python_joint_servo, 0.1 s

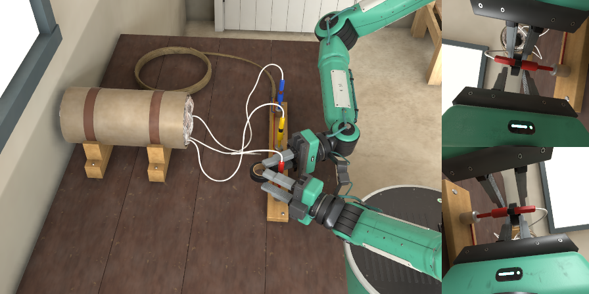R joints 56 0 -98 87 -38 -62 9, 590 237 101, 87 50 -1, 1 0 100, 16. L joints 68 68 -113 112 -79 -44 58, 589 279 101, 87 -49 2, 2 0 -100, 34. Torso joints 632. Base. Camera 627 1022 968, 6 -70 -72, -100 -8 -1
right.servo_j([0.985, 0.008, -1.710, 1.525, -0.657, -1.084, 0.162])
right.gripper.move(0.016)
left.servo_j([1.178, 1.185, -1.966, 1.959, -1.385, -0.761, 1.010])
left.gripper.move(0.034)
torso.move(0.632)
base.move(0.000, 0.000, 0.000)

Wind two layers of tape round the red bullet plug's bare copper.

right.servo_j([0.986, 0.007, -1.709, 1.524, -0.656, -1.084, 0.161])
right.gripper.move(0.000)
left.servo_j([1.178, 1.184, -1.966, 1.959, -1.385, -0.761, 1.011])
left.gripper.move(0.000)
